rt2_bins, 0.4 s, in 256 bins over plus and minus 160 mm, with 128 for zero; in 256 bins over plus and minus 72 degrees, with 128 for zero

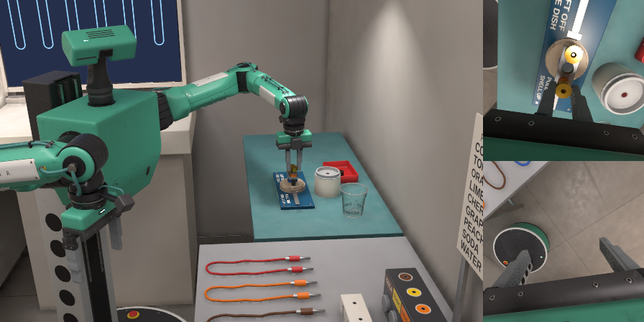R 424 -549 255, 0 0 -100, 0 -100 0, 110. L 536 343 103, 1 0 -100, 87 50 1, 24. Base. Camera 1022 -1252 812, -36 85 -38, 92 38 -2

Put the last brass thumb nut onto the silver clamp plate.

0 128 128 128 128 128 128 0 129 127 121 128 128 128 255 128 128 128
